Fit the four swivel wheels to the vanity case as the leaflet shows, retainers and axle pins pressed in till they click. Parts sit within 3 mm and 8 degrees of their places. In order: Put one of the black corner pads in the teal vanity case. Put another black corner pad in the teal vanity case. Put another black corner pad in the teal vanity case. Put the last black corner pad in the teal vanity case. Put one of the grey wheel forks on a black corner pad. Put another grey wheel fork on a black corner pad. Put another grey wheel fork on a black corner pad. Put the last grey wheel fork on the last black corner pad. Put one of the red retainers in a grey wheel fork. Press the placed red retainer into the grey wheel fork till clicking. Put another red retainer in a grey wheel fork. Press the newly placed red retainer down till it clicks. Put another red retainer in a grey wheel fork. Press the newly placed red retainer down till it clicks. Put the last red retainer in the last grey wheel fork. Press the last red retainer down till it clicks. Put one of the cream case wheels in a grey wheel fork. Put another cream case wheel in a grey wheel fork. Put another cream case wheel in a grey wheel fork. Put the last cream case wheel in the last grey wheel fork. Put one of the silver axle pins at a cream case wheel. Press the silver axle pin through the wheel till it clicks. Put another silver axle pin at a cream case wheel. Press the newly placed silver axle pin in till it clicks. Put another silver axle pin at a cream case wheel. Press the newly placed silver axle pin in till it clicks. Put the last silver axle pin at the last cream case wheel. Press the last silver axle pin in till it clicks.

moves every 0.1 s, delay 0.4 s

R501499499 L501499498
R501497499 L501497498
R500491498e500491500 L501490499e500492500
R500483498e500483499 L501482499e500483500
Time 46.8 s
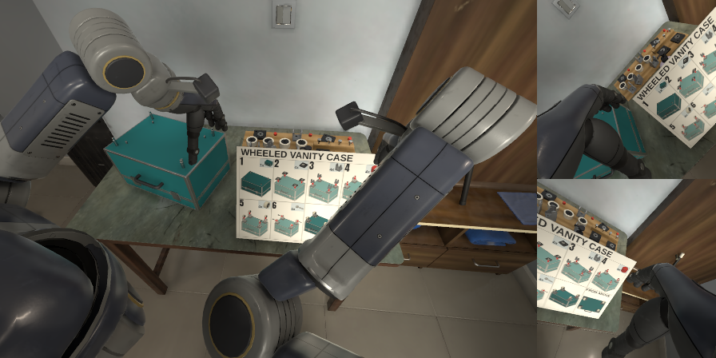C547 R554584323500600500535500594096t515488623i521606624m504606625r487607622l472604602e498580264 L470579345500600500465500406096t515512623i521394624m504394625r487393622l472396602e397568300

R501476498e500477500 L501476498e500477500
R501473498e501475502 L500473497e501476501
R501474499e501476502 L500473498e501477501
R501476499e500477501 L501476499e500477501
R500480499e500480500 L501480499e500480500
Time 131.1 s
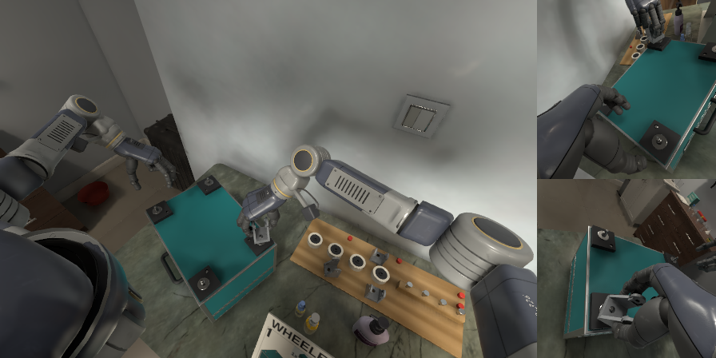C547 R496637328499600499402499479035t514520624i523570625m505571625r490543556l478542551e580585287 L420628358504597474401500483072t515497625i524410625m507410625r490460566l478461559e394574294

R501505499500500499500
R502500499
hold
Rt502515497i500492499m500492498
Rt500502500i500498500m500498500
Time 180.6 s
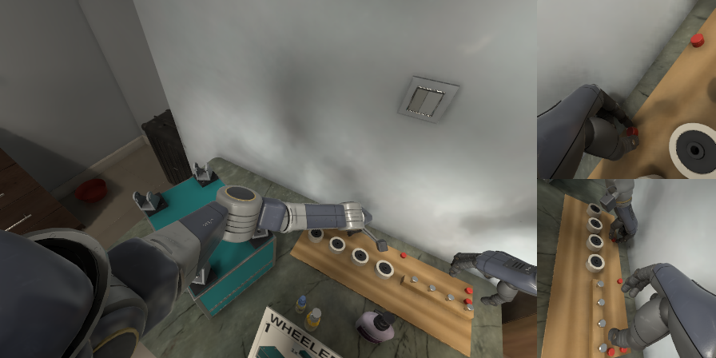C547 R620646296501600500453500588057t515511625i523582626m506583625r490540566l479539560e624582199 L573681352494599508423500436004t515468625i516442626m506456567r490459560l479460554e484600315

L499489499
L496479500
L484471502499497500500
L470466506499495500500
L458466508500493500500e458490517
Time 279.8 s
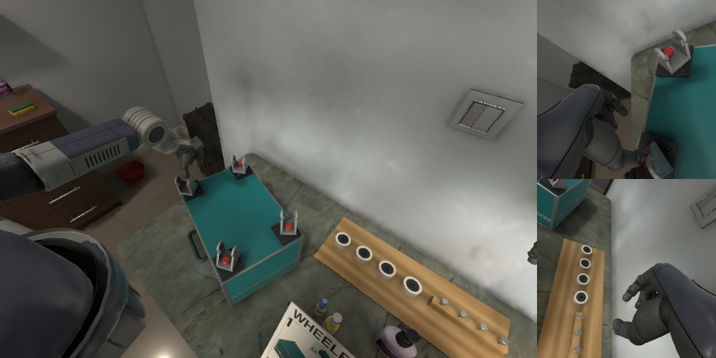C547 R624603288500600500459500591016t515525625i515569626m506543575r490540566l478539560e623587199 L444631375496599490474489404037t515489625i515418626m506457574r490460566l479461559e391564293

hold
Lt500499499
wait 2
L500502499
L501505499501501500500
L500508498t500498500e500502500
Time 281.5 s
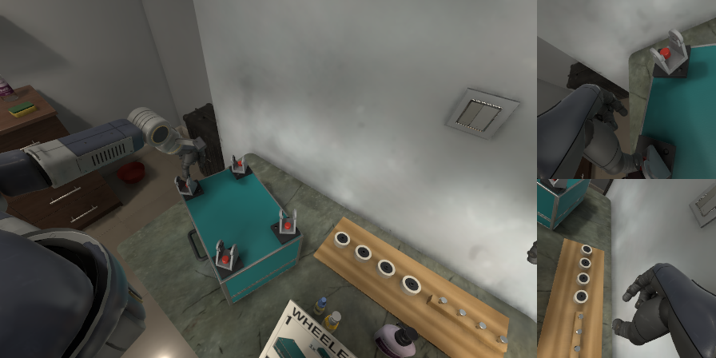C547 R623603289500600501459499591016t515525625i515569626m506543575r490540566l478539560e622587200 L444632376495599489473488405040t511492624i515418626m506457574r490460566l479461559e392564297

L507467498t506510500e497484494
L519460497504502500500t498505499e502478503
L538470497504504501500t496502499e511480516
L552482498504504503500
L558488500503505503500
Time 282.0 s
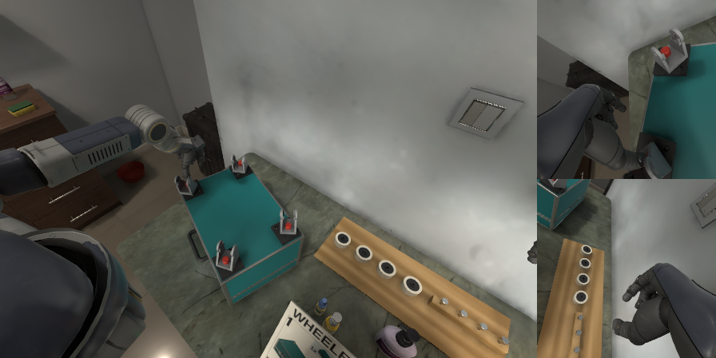C547 R624603288500600500459500591016t515525625i515569626m506543575r490540566l478539560e623587199 L444629374495599488473487405049t518496626i515407626m506457574r490460566l479461559e392563294

L559489500503505503500e529490534
L558489499503505503500e534489534
L557488498504505503500e539489533
L557490496504505503500e542493531
L558493495503505503500e545495529
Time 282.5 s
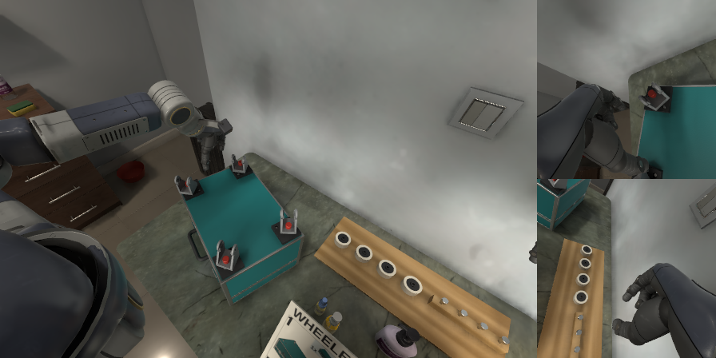C547 R624602288500600500459500591016t515525625i515569626m506543575r490540566l478539560e623587199 L465615375491599495467492406055t516501625i515406626m506457574r490460566l479461559e399554304

L558499493503506503500e547499526
L557505490504506503500e548500522
L555512486504506503500e550505519
L552517482504506504500e549507515
L548524478504506503500e549513512
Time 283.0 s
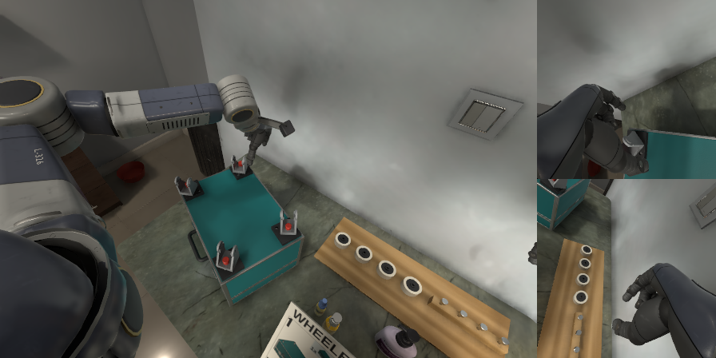C547 R624603288500600500459500591016t515525625i515569626m506543575r490540566l478539560e623587199 L497611374485599502459495409055t516501625i515406626m506457574r490460566l479461559e420549321

L544529477504505503500e546515508
L540533475503505503500e545519505
L538536474503505503500e546520501
L537536473503505503500
L536537473503506503500
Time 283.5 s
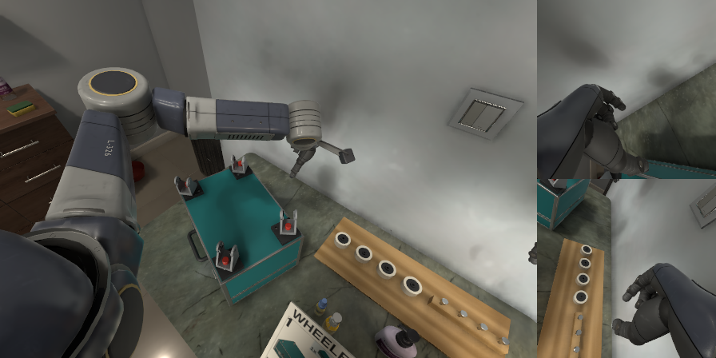C547 R623603288500600500459500591016t515525625i515569626m506543575r490540566l478539560e622587199 L526618367478597511449498414055t516501625i515406626m506457574r490460566l479461559e446552331

L536536473503506502500
L536537473504505502500e545523486
L536536473504505503500e547521481
L536537473503505503500e546524476
L534535475503505502500e541526474
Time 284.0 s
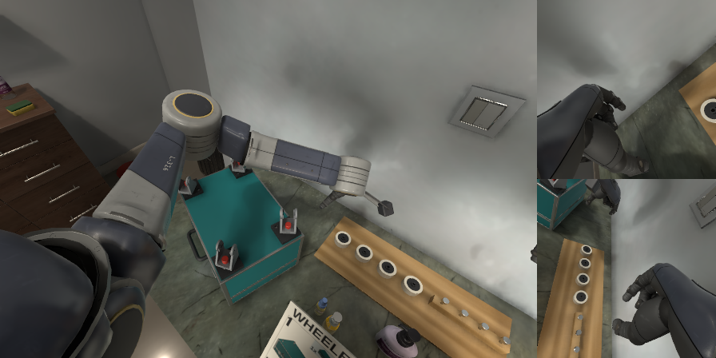C547 R623602288500600500459500591016t515525625i515569626m506543575r490540566l478539560e623586199 L546634355474595517442499419055t516501625i515406626m506457574r490460566l479461559e470561331

L531530478503504502500e536522472
L523523482502503501500
L515516487502503501500
L507508494501502500500
hold
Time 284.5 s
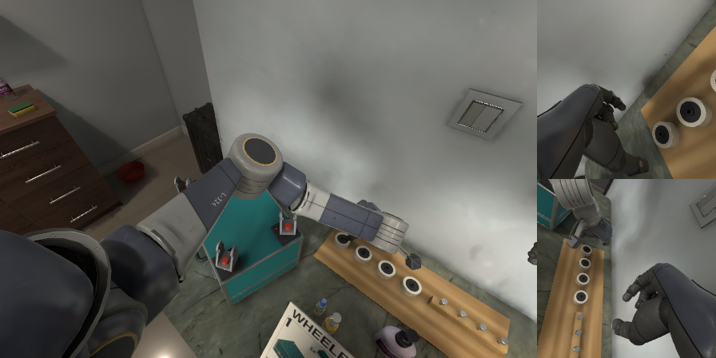C547 R623603288500600500459500591016t515525625i515569626m506543575r490540566l478539560e622587199 L566656341470592525434500425055t516501625i515406626m506457574r490460566l479461559e495576320

hold
hold
hold
hold
Li501499500m500500501
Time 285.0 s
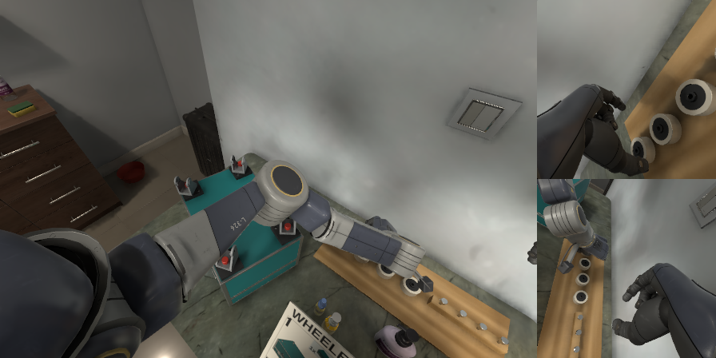C547 R623603288500600500459500591016t515525625i515569626m506543575r490540566l478539560e622587199 L575666335469590530431500428055t516501625i515406626m506457574r490460566l479461559e503582312

Lt499503500i503496500m500499511
Lt499507500i506492500m499486534
Lt500509499i507491499m499456547
Lt500508498i506493499m501442537
Lm501459516
Lm501475501
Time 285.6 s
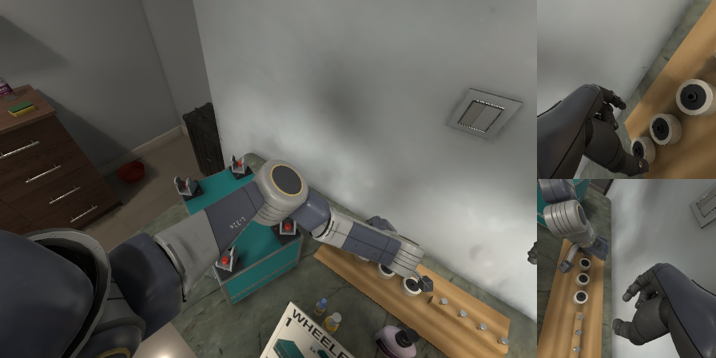C547 R623603288500600500459500591016t515525625i515569626m506543575r490540566l478539560e622587199 L576665335470591530431500428058t515503625i517403626m506457582r490460566l479461559e503582312

hold
hold
hold
hold
hold
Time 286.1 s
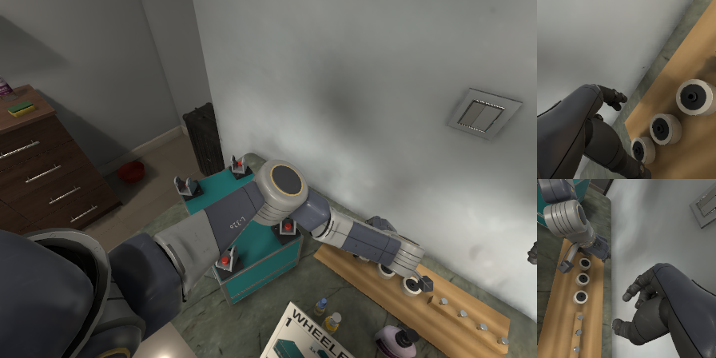C547 R623603288500600500459500591016t515525625i515569626m506543575r490540566l478539560e622587199 L576665335470591530431500428096t515512623i524394624m506398625r490460566l479461559e503582312

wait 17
L500508496t500490501i500508501m500506500
L502517493
L502524492t500491501i500507500m500506500
L502526493500499500500t500493500i500505500m500506500
L501524495t500493500i500506500m500506500
L499519497t500493500i500506500m500506500e507510487
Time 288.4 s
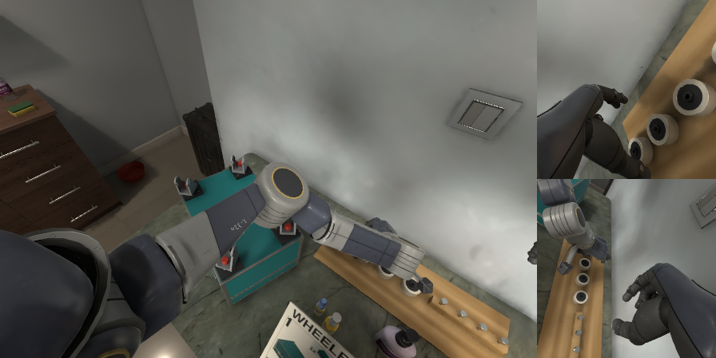C547 R623603288500600500459500591016t515525625i515569626m506543575r490540566l478539560e622587199 L576668333470591529431500428094t515507624i524399625m506397625r490460566l479461559e504583312

L498510499t500493500i500506500m501506500
Lt500493500i500506500m501506500
Lt500494500i500506500m500505500
L499499500t500495500i500506500m500505500
Lt500495500i500506500m500505500
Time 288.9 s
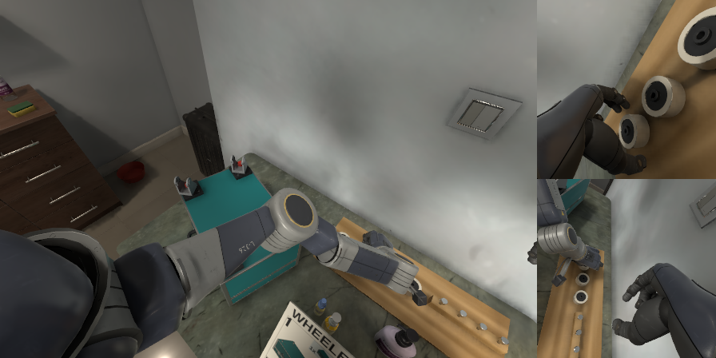C547 R623603288500600500459500591016t515525625i515569626m506543575r490540566l478539560e622587199 L577680331469590529432500427073t515496624i524409625m506406625r490460566l479461559e508590304

Li500505500m500505500
Lt500496500i500505500m500505500
Lt500497500i500505500m500505500
Lt500496500i500505500m500505500
Lt500501500i500505500m500504500
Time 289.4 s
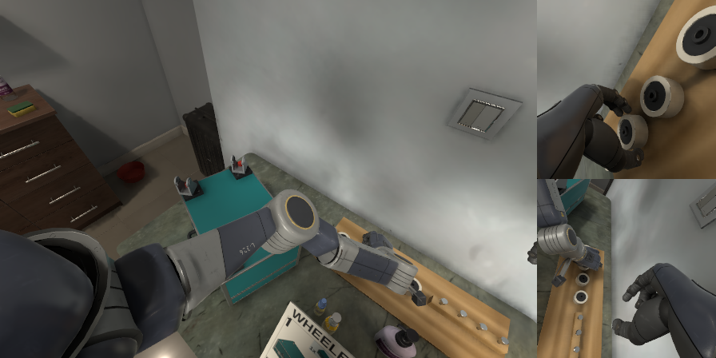C547 R623603288500600500459500591016t515525625i515569626m506543575r490540566l478539560e622587199 L577681331469591529431500427055t515487624i523418625m506415625r490460566l479461559e508591304

Li500499500m500504500
Lm500504500
Lm500504500
Lt500499500i500501500m500499500
Lt501487499i500507499m500504499r500500499l500499499
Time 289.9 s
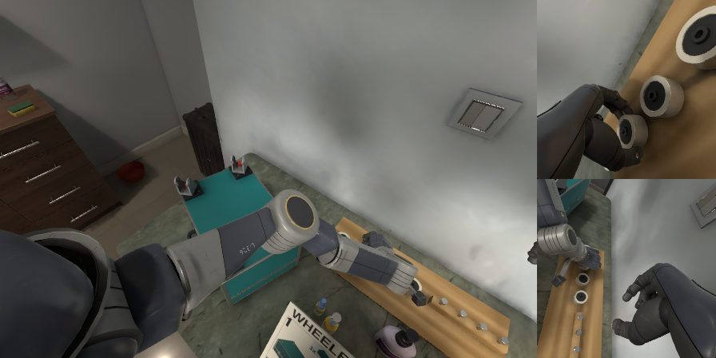C547 R623603288500600500459500591016t515525625i515569626m506543575r490540566l478539560e622587199 L577681331469591529431500427048t515485624i524424625m506422625r490460566l479461559e508591304

Lt502475496i499512498m500510497r500500497l500500497
Lt503468492i499515497m499515496l501500497
Lt502471492i498515497r500500497l501500497
Lt502469492i498517497m499517496r500500497l501499497
Lt502470492m500517495
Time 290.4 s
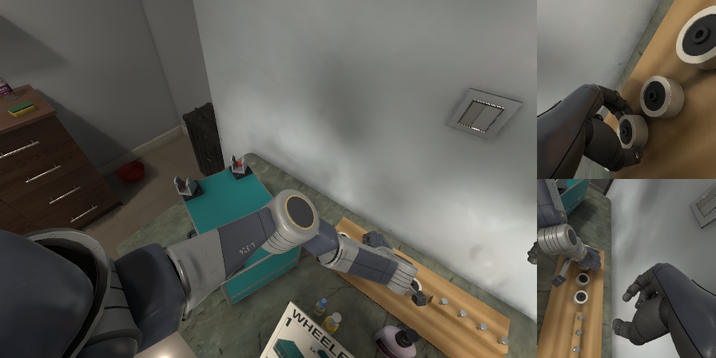C547 R623603288500600500459500591016t515525625i515569626m506543575r490540566l478539560e622587199 L577681331469591529431500427045t515484624i524424625m506424625r490460565l479461559e508591304

L498498500r500500497l500500498
L498490500r500499497l500500498
L498479499500500499500
L493465498498500496500
L486454498497500491500t502469491m500516495r500499498l500499499e474472536
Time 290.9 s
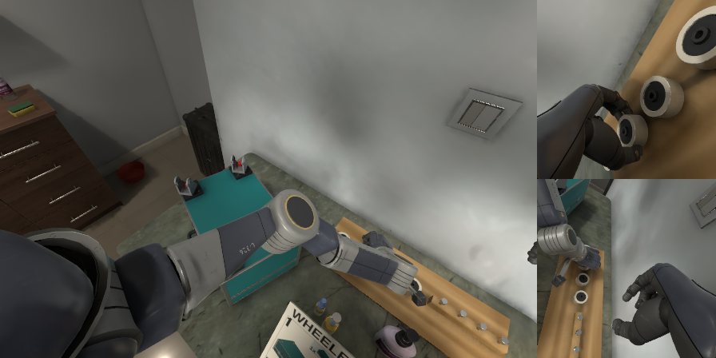C547 R623603288500600500459500591016t515525625i515569626m506543575r490540566l478539560e622587199 L577680331469591529431500427042t515482624i524425625m506425625r490460561l479460554e508591304

L478447498495499486500e461468541
L472446498493499483500e449469540
L469446498492499481500r500499499l500499499e442474534
L468447499491498480500e436479527
L463450503492498479500e428485520
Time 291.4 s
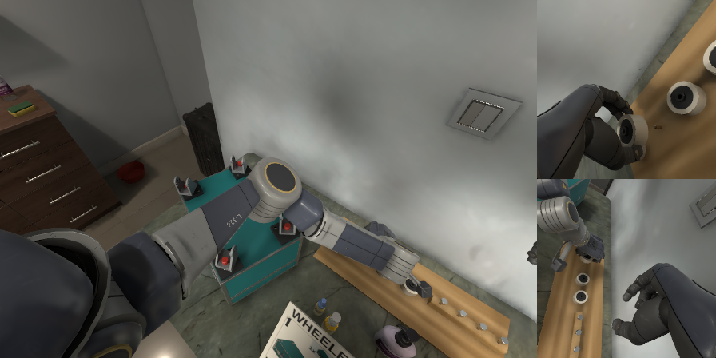C547 R623603288500600500459499591016t515525625i515569626m506543575r490540566l478539560e622587199 L575667331476593527431503427042t515482624i524425625m506425625r490459558l479460552e500582314

L458455507493499480500e421490512
L454460511496500483500e424491502
L452465515500500487500e427491494
L450471518502499489500e429492486
L449476520502499490500e427491478
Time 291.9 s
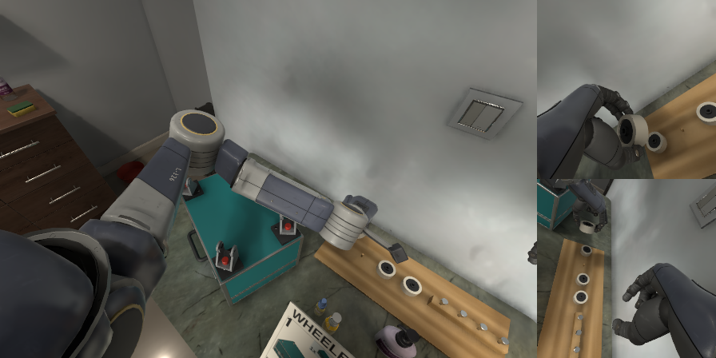C547 R623603288500600500459499591016t515525625i515569626m506543575r490540566l478539560e622587199 L558636331514598513438519424042t515482624i524425625m506425625r490458556l478458551e468569331

L447480523501500490500e429492468
L446483524501500490500e431497459
L445485523502499490500e438499453
L444487522502499489500t501469491r499499500e446499448
L443490521502499489500e453500445
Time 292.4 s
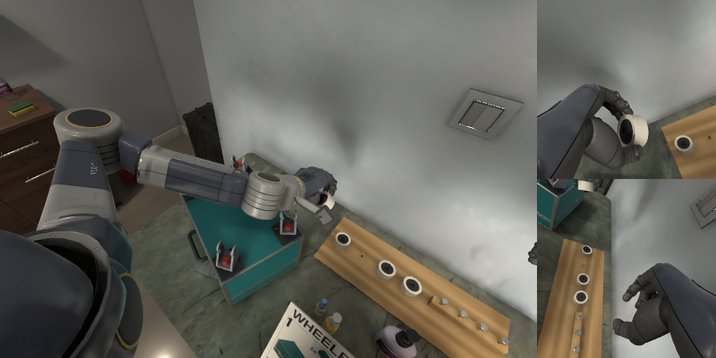C547 R624603288500600500459499591016t515525625i515569626m506543575r490540566l478539560e623587199 L533619340536592514445534424042t515482624i524425625m506425625r490458556l478458551e427564326

L442491519502499489500
L442494517499499487500
L441496516496500485500
L440499514495500485500
L440501511495500485500
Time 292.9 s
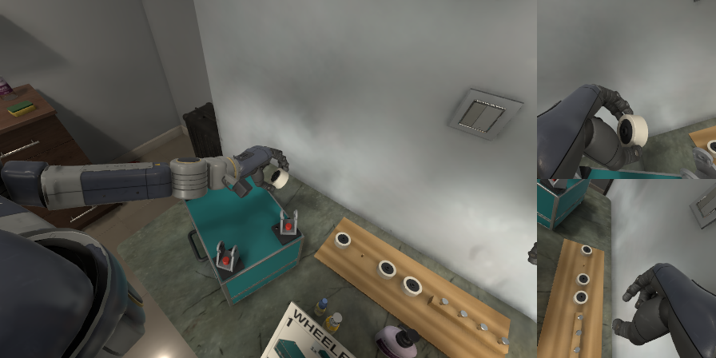C547 R624603288500600500459500591016t515525625i515569626m506543575r490540566l478539560e623587199 L504612353553583518454547425042t514482624i524425625m506425625r490457556l478458551e395563299

Re500500501 L440503509495501484500e494505479
L440505508494501484500
L441507507494501485500
L442507506495500485500
L444506506495500486500
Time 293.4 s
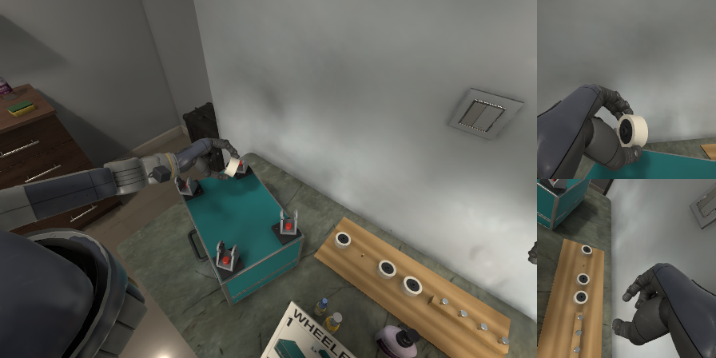C547 R624603288500600500459500591016t515525625i515569626m506543575r490540566l478539560e623587199 L472610360574566514468552421042t514482624i524425625m506425625r489457556l478458551e385562277

L450506505495501487500
L462504504497501490500
L474503502498500493500
L487501501
L496499499500500499500
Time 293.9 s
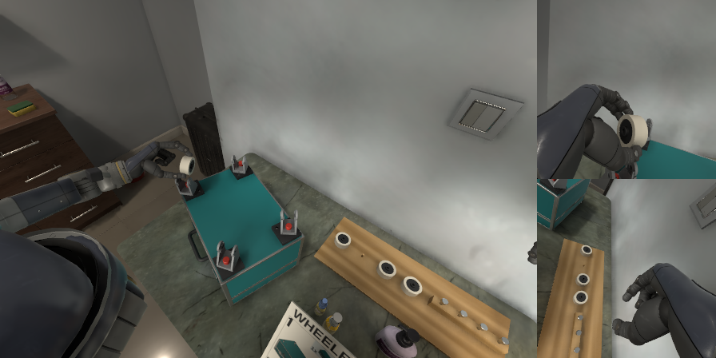C547 R624603288500600500459500591016t515525625i515569626m506543575r490540566l478539560e623587199 L441614364589545508482551416042t514482624i524425625m506425625r489457556l478458551e384568273

hold
L501499499
hold
hold
hold
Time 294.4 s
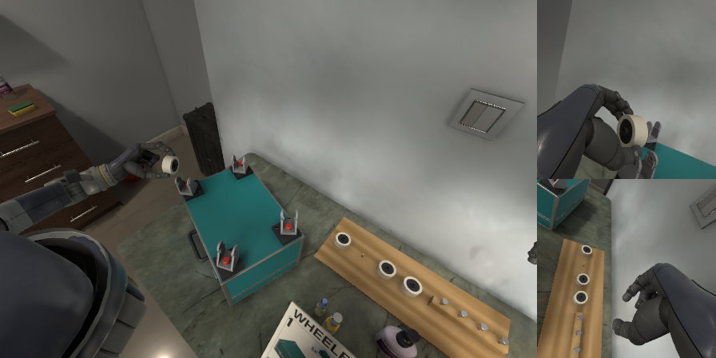C547 R624603288500600500459500591016t515525625i515569626m506543575r490540566l478539560e623587199 L431615365593536507487550415042t514482624i524425625m506425625r489457556l478458551e385573275

L501499499
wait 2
Lt504469491
hold
L503500497499500497500
L508501492499499493500
L512503489499499490500
L514503488498499489500
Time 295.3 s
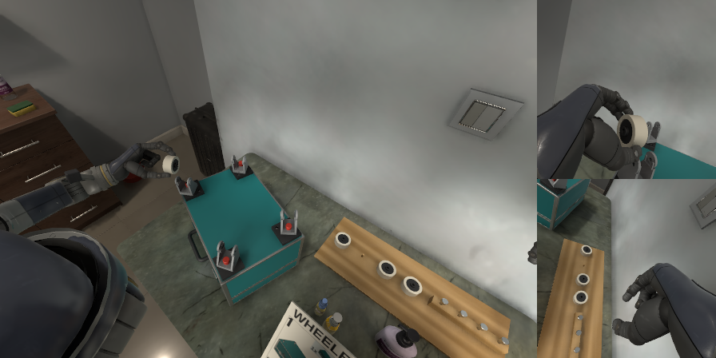C547 R624603288500600500459500591016t515525625i515569626m506543575r490540566l478539560e623587199 L432615365593536507487550415042t514482624i524425625m506425625r489457556l478458551e385573276

L511504491498499491500
L505506495
L501508498500500499500
L500508499
L500506499
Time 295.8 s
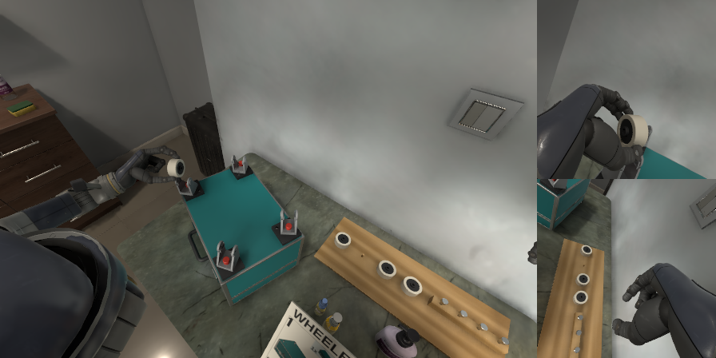C547 R624603288500600500459500591016t515525625i515569626m506543575r490540566l478539560e623587199 L436615362596526507493550414042t515482624i524425625m506425625r489457556l478458551e386578272

hold
hold
hold
hold
hold
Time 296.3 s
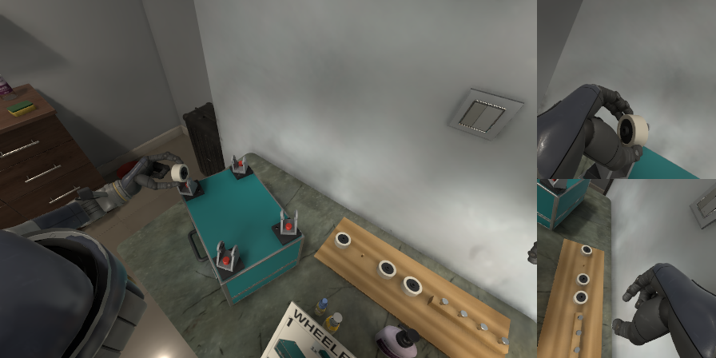C547 R624603288500600500459500591016t515525625i515569626m506543575r490540566l478539560e623587199 L438619361598520508497549413042t515482624i524425625m506425625r489457556l478458551e387582272

hold
L499499499t502469491
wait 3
L500501499
L501503499
L501503498
L499502499
hold
L499500499
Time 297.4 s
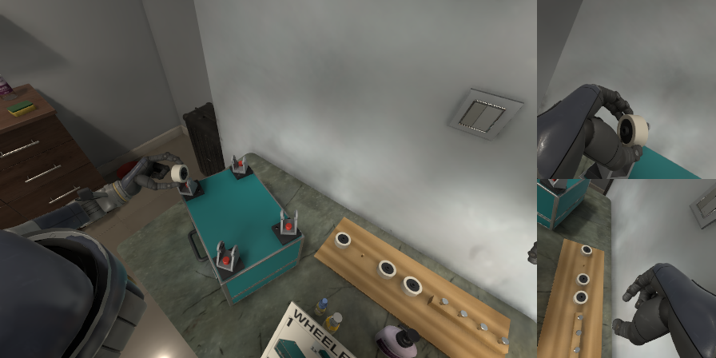C547 R624603288500600500459500591016t515525625i515569626m506543575r490540566l478539560e623587199 L438619361598520508497549413042t515482624i524425625m506425625r489457556l478458551e387583272

L500500499501500502500
L501499499502500506500
L502498498502500510500
L503498498501500510500
L502500498501500507500
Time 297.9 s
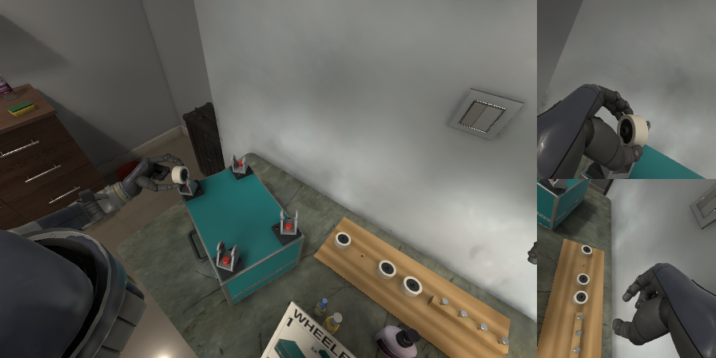C547 R624603288500600500459500591016t515525625i515569626m506543575r490540566l478539560e623587199 L438621361598520507497549413042t515482624i524425625m506425625r489457556l478458551e387583272

L501501499
L500503499500500501500
L500504499
L500505499
L500505499
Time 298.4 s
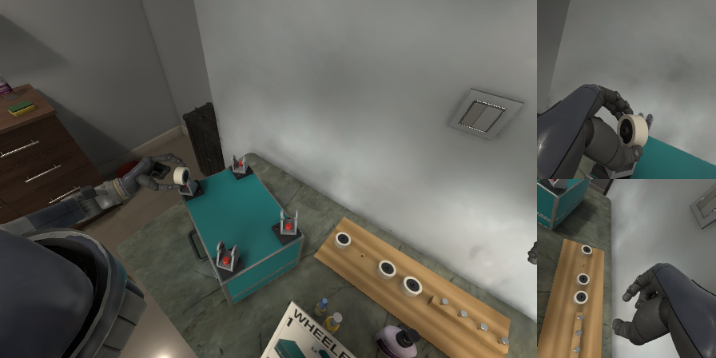C547 R624603288500600500459500591016t515525625i515569626m506543575r490540566l478539560e623587199 L439621360594534508489550414042t515482624i524425625m506425625r489457556l478458551e386579271

L500505499
L500505499
L500505499t501469491
L500505499
L500503499
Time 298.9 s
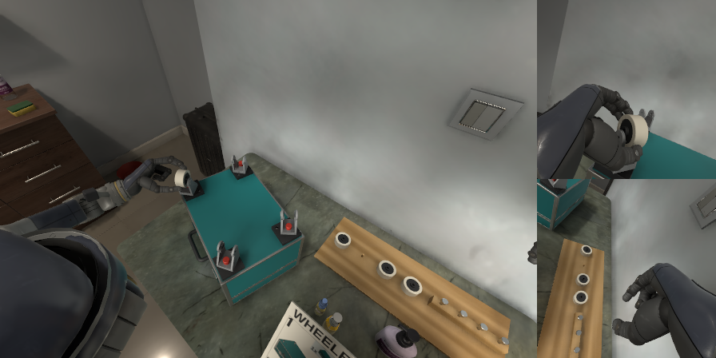C547 R624603288500600500459500591016t515525625i515569626m506543575r490540566l478539560e623587199 L439624360594534508489550414042t515482624i524425625m506425625r489457556l478458551e386580272

hold
hold
hold
Lt502472493i498515497m500515496
Lt501487498i499507499m500507498
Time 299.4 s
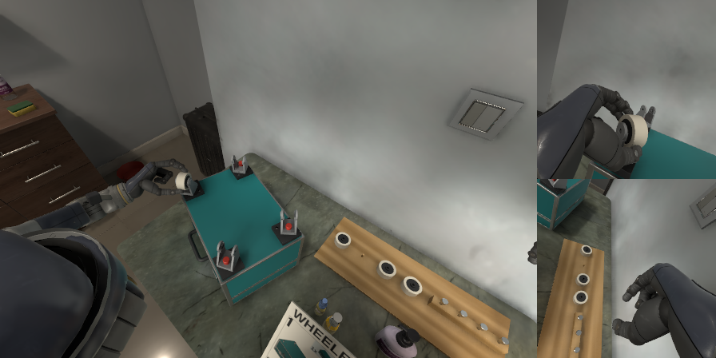C547 R624603288500600500459500591016t515525625i515569626m506543575r490540566l478539560e623587199 L439626361594534508489550414042t514482624i524425625m506425625r489457556l478458551e387582273

Lt500501500i500499500m500499500
Lt500502500i500498500m500498500
Lt500502500i500497500m500497500
Lt500503500i500497500m500497500
Lt500509500i500491500m500491500r500502502l500501501
Lt500515500i500484500m500484500r500501504l500501503
Lt500513500r501503505
Lr500501506l501502506
hold
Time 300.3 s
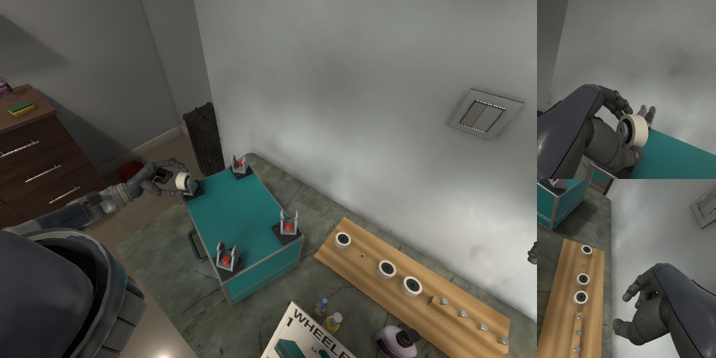C547 R624603288500600500459500591016t515525625i515569626m506543575r490540566l478539560e623587199 L439627361594535508489550414049t515486624i524422625m506421625r489457556l478458551e387582273

Lr500499503l500500503
Lr500500502l501500502
Lr500500502
Ll501500501
Ll500500501
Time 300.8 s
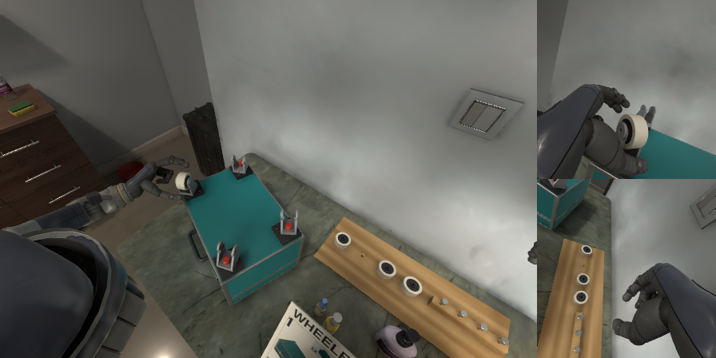C547 R624603288500600500459500591016t515525625i515569626m506543575r490540566l478539560e623587199 L439626361594534508489550414080t514501624i524406626m506406625r490460563l478461557e387582273

hold
L495495499e499494502
L488489498
L493480498503502502500
L507472499506505504500
L528469500509507506500
L545470502511509508500
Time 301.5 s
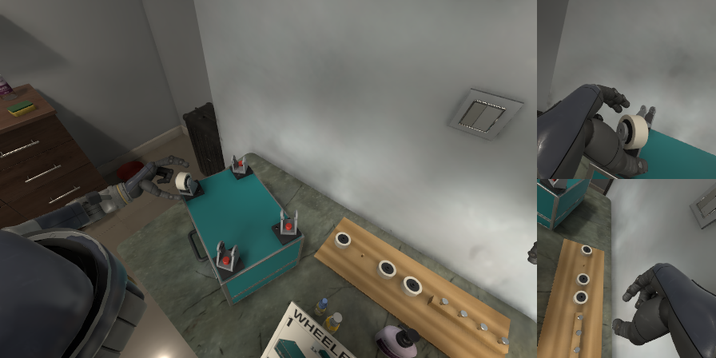C547 R624603288500600500459500591016t515525625i515569626m506543575r490540566l478539560e623587199 L438626361594534508489550414081t514501624i524406626m506405625r490460566l479461560e386581273

L554472502512510509500
L555473502512510508500
L555475501512509508500
L555476500512509508500e507483524
L556479498513510508500
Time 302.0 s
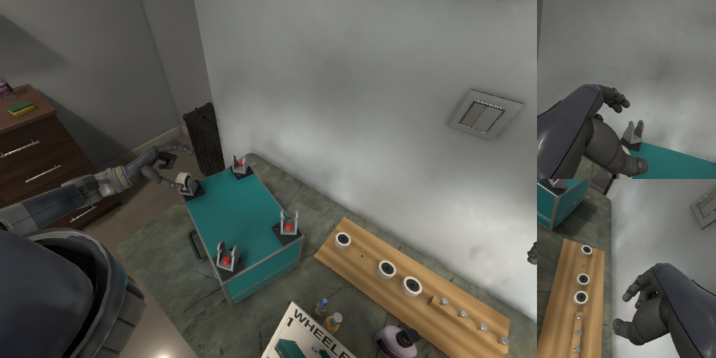C547 R624603288500600500459500591016t515525625i515569626m506543575r490540566l478539560e623587199 L447613361591542503476558422081t514501624i524406626m506405625r490460566l479461560e385572275

L558483496513510509500
L557488494514506510500
L556493491517501512500
L554499487519495514500
L552504484521491515500
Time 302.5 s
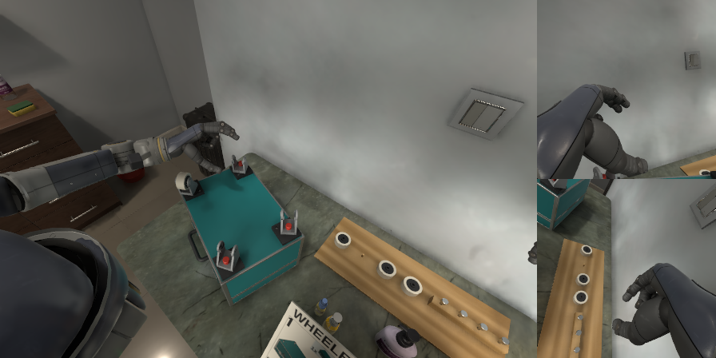C547 R624603288500600500459500591016t515525625i515569626m506543575r490540566l478539560e623587199 L477600362583556498453568444081t514501624i524406626m506405625r490460566l479461560e388564287

L551510482522489515500
L551515481522488515500
L549520481522488515500
L546524482522489515500e547539538
L543528484522489516500
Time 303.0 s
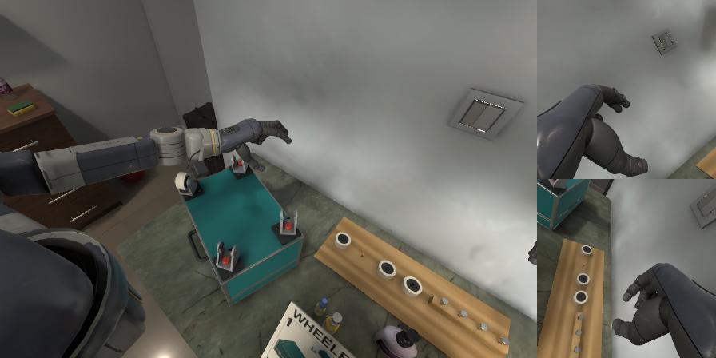C547 R624603288500600500459500591016t515525625i515569626m506543575r490540566l478539560e623587199 L504598358568572515437568463081t514501624i524406626m506405625r490460566l479461560e394562298

L541532486522489516500
L538538488514492516500
L536542491502496517500
L533546494494499517500e557500517
L530549496492499516500e553498512
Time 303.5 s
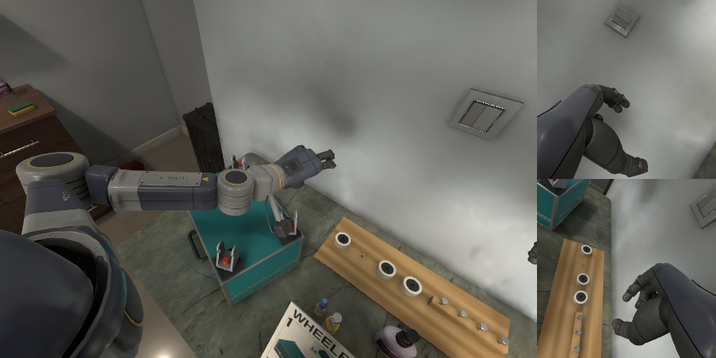C547 R624603288500600500459500591016t515525625i515569626m506543575r490540566l478539560e623587199 L532610350536571560422559477081t514501624i524406626m506405625r490460566l479461560e415580316

L525552499493500516500e549502505
L522553500493500516500e545505500
L520551500493500515500e543505497
L518548501493500513500e542504495
L514539501494500510500
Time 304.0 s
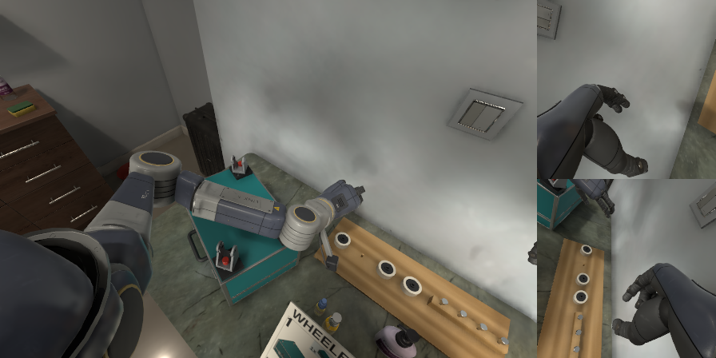C547 R623603288500600500459500591016t515525625i515569626m506543575r490540566l478539560e622587199 L551634346509575565409533474081t514501624i524406626m506405625r490460566l479461560e447588327

L510528500496500508500
L505515500
hold
L498499500500500500500
hold
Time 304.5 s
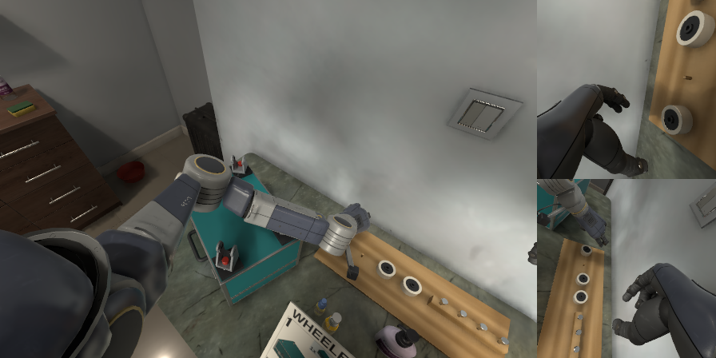C547 R623603288500600500459500591016t515525625i515569626m506543575r490540566l478539560e622587199 L560662347487582555404504471081t514501624i524406626m506405625r490460566l479461560e470590325

hold
L500508496t501498500i500501500m500501500
L501517493t501495500i500505500m500505500
L501524491500500499500t500495500
L501526492t500495500i500505500m500505500e508513491
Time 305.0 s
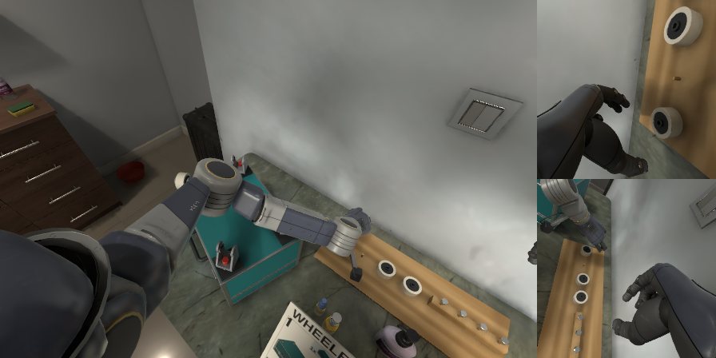C547 R623603288500600500459500591016t515525625i515569626m506543575r490540566l478539560e622587199 L562666347484583554404500471081t514501624i524406626m506405625r490460566l479461560e474591324

L500524494t500495500i500505500m500505500
L500519497t500495500i500505500m500505500
L499510499t500495500i500505500m500505500
Lt500495500i500505500m500505500
L499499500t500495500i500505500m500505500
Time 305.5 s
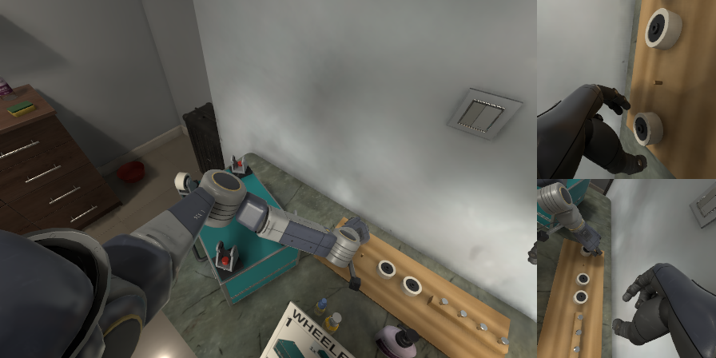C547 R623603288500600500459500591016t515525625i515569626m506543575r490540566l478539560e622587199 L563675344484583554404500471070t515496624i524411625m506410625r490460566l479461560e476597321

L499499500t500496500i500505500m500505500
Lt500496500i500505500m500505500
Lt500496500i500505500m500505500
Lt500496500i500505500m500505500
Lt500501500i500505500m500505500
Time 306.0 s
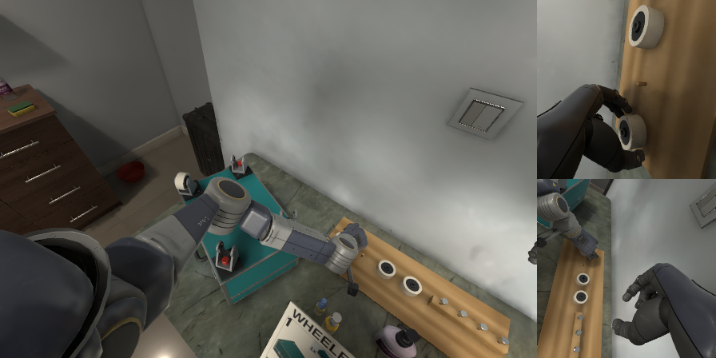C547 R623603288500600500459500591016t515525625i515569626m506543575r490540566l478539560e622587199 L563681343484583554404500471055t515488624i524419625m506418625r490460566l479461560e477599319

Lt500494499i499503499m500503499
Lt501481497i499508499m500507498r500500497l500500498
Lt502468493i499512497m500512496l501500497
Lt503468492i499514497m500514495r500500497
Lt503467491i498517496m499516495r500500497l501499497
